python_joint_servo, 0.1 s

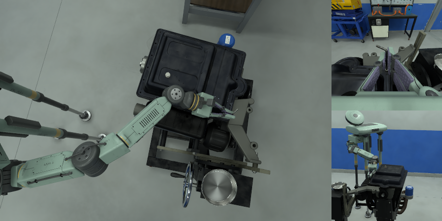R joints -62 107 -121 45 -129 58 88, 507 833 1014, 72 62 -33, 65 -76 0, 4. Torso joints 617. Camera 476 552 1885, -14 9 -99, 56 83 0
arm.servo_j([-1.081, 1.869, -2.106, 0.786, -2.244, 1.017, 1.528])
arm.gripper.move(0.004)
torso.move(0.617)

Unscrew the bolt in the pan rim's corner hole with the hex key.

arm.servo_j([-1.014, 1.894, -2.097, 0.884, -2.264, 0.949, 1.543])
arm.gripper.move(0.000)
